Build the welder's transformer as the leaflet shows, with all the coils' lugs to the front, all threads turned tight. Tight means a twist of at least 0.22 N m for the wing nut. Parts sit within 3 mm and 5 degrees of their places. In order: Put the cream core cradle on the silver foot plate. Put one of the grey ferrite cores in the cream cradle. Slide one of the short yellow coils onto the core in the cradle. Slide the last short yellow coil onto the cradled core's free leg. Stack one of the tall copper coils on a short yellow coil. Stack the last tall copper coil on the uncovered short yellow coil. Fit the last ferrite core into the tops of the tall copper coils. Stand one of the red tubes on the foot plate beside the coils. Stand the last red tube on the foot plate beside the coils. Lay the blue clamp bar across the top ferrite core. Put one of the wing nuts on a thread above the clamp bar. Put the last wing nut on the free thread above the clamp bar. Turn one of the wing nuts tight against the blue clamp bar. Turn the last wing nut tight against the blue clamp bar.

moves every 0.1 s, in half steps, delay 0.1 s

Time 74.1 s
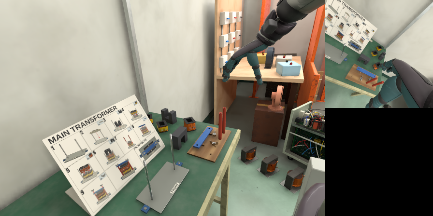C525 R562548394500600500425500566096t515488623i521606624m504606625r487607622l472604602e575471294

hold
R500496500
R500486500e500486500
R500472498e500472500
R502454498e500456500
R502440498e498446498
R502428498e498442498
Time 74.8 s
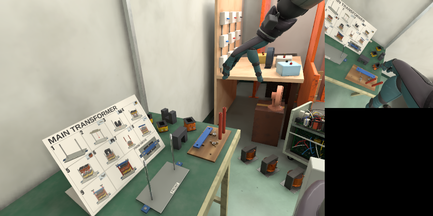C525 R562544394500600500425500567096t515488623i521606624m504606625r487607622l472604602e575468294

R500430500e498440498
R500436498e500440498
R500440498e500440500
R500442498e500440500
R500442498e500440500
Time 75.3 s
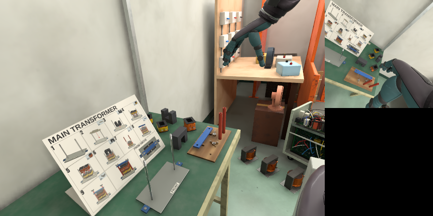C525 R562532394500600500425500567096t515488623i521606624m504606625r487607622l472604602e575457294

R500442500e500440500
R500440500e500440500
R500440500e500440500
R500440498e500440500
R500440498e500440500
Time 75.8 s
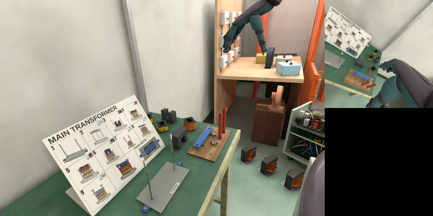C525 R562520394500600500425500567096t515488623i521606624m504606625r487607622l472604602e575446294

R502444498e502440500
R502454498e502442504
R502468498e502456504
hold
R500492500
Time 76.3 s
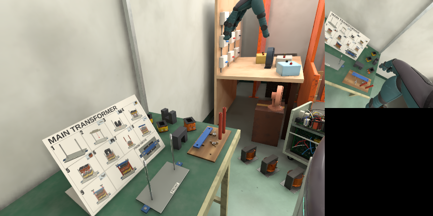C525 R562511393500600500425500567096t515488623i521606624m504606625r487607622l472604602e575434294

hold
hold
hold
hold
B505498501
B513495503
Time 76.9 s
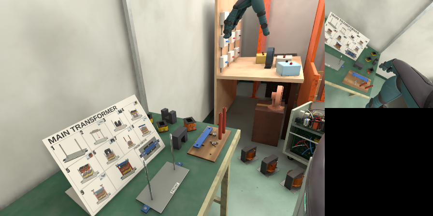C525 R562510394500600500425500567096t515488623i521606624m504606625r487607622l472604602e575433294

B524490505
B533486506
B542483508
B550480509
B556478511
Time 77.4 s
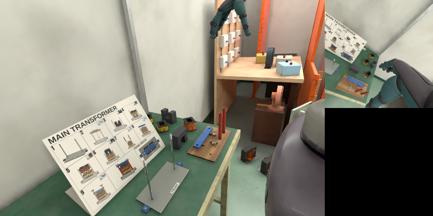C525 R552510408500600500424500565096t515488623i521606624m504606625r487607622l472604602e569433307

B561476512
B564475513
B566474513
B566474513
B565474512
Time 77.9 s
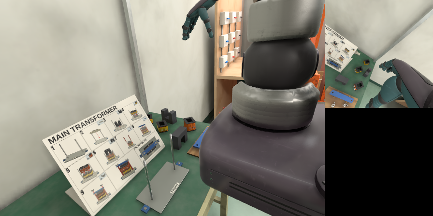C525 R530510438500600500421500561096t515488623i521606624m504606625r487607622l472604602e552433336

B563475512
B558477511
B553479511
B546481509
B538484507
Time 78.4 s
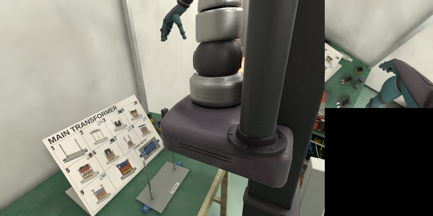C525 R508510465500600500419500558096t515488623i521606624m504606625r487607622l472604602e534433365

B529488505
B519492504
B509496502
hold
hold
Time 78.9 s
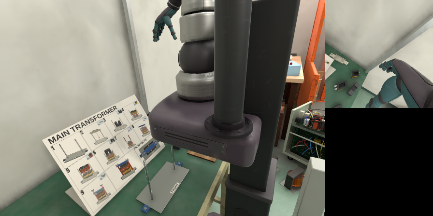C525 R500510475500600500418500557096t515488623i521606624m504606625r487607622l472604602e526433377

hold
hold
hold
hold
hold
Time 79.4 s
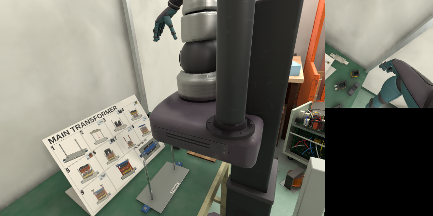C525 R500510474500600500418500557096t515488623i521606624m504606625r487607622l472604602e526433377

R492512495
R483526492498498498500
R461554487494498495500
R443580483493496491500
R426606477491496489500
R414624474489494489500
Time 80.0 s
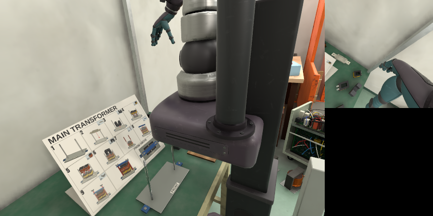C525 R496516473502600498417503556096t515488623i521606624m504606625r487607622l472604602e526433379

R408632472489494489500
R406636470489492489500t500505501i500495501m500494500r500494500l500496502
R404638469489492489500t500512501i500488501m500488500r500488500l500491505
R404638467489492489500i500486501m500488500r500488500l500492504
R404638467487492489500t500513500i500488500m500488500r500488500l501494503
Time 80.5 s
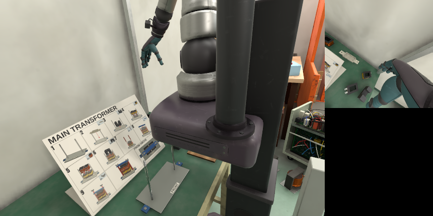C525 R479541468510599490416513552092t515493624i521600626m504601625r488601622l472600604e525437394

R404636467487492489500t500504500i500499500m500499500r500494500l501495502
R404636467487494489500t501518500i500492500m500495500r500494500l501493502
R404638467487494491500t500504500i500499500m500499500l500495502
R406638468487494491500t501519499i500490500m500494500r500497500l500497501
R406638468487494491500t499496500i500500499
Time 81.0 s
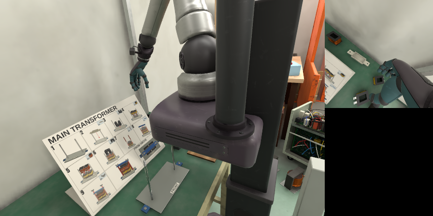C525 R461567463518597482415525546062t516512625i521586626m504590625r488588622l473590609e514446415

R407638466487494491500
R407638466489494489500i500503500
R409640466489494489500
R413638466489496491500
R424630471489496493500
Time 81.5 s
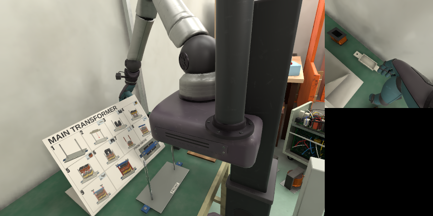C525 R443594457525593474415534540063t515508625i521586625m504587625r488587622l473589609e493464429

R440618477492498495500
R461594483494498495500
R477568488
R491538493
R496518498
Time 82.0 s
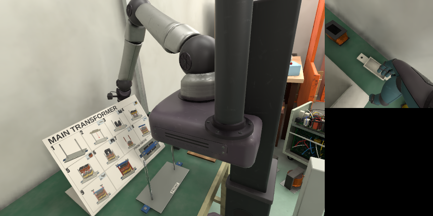C525 R431615452530590468416541536063t515508625i521586625m504587625r488587622l473589609e479483434

hold
hold
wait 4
R504498498
hold
hold
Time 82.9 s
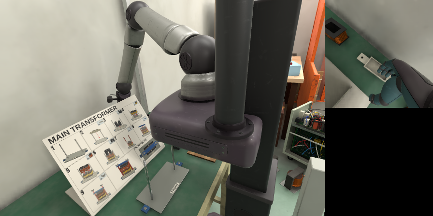C525 R431618452530590469416540536063t515508625i521586625m504587625r488587622l473589609e478485435

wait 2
R502512498506500499500
R500526496510500495500
R502536496512500495500
R506538499510500495500
R517528512508500497500
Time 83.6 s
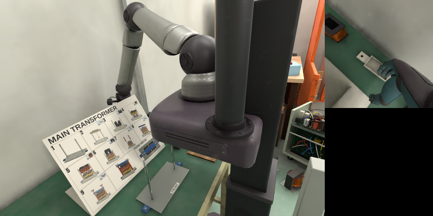C525 R431621452531591472417541538063t515508625i521586625m504587625r488587622l473589609e475486433

R532516525
R545504540
R556500551
R563500556
R563500558
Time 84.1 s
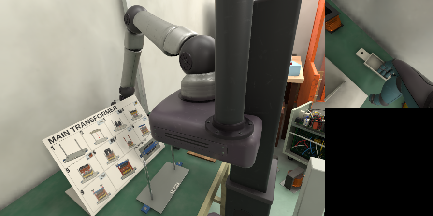C525 R437624457533591475417540539063t515508625i521586625m504587625r488587622l473589609e477488436

R558498549
R545496540
R528482525
R511468513502500502500
R495464508507500509500
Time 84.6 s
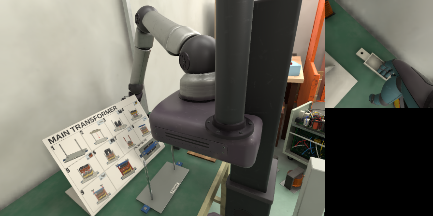C525 R446624465533591475417540539063t515508625i521586625m504587625r488587622l473589609e486489441

R481472506515500517500
R473484510520500524500
R469494511522502528500
R467496513523500530500
R467498513523502530500
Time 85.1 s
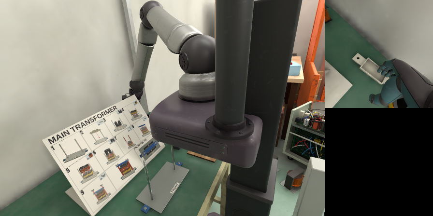C525 R443620468523596483414528542063t515508625i521586626m504587625r488587622l473589609e491486442

R471498511522500528500
R475498510518502524500
R483498507513500517500
R490498503
hold
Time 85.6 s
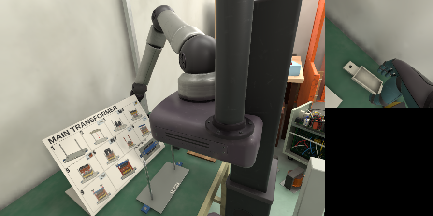C525 R437620471507600496411508545063t515508625i521586626m504587625r488587622l473589609e502490448

hold
hold
hold
R502506496500504500500
R503516494500508500500
R501534492500512500500
